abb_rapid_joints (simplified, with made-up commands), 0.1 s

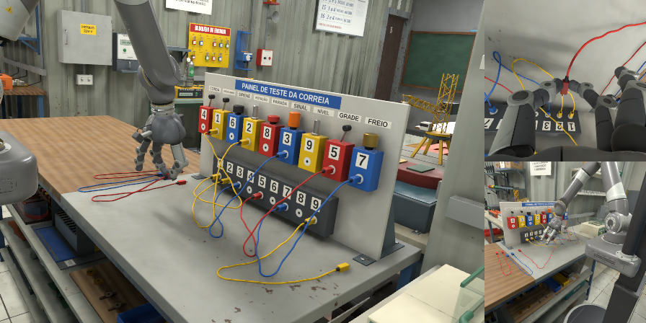R joints 21 24 31 127 -26 25 -83, 530 77 132, 20 11 -97, -19 98 7, 7, tips 0 -15 174, 30 96 176, 0 15 176, -30 95 176. Torso joints 838. Base. Camera -18 -828 467, 65 71 -27, 75 -65 9
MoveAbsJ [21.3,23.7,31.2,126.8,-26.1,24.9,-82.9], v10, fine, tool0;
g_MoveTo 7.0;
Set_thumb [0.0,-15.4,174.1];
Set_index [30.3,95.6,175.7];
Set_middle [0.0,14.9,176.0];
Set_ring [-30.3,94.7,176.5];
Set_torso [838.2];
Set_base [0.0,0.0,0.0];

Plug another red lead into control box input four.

MoveAbsJ [30.4,23.2,31.3,128.8,-14.9,21.3,-99.3], v400, fine, tool0;
g_MoveTo 0.0;
Set_thumb [0.0,12.4,158.8];
Set_index [30.3,95.4,175.8];
Set_middle [0.0,-28.1,149.4];
Set_ring [-30.3,94.6,176.6];
Set_base [0.1,0.0,0.0];
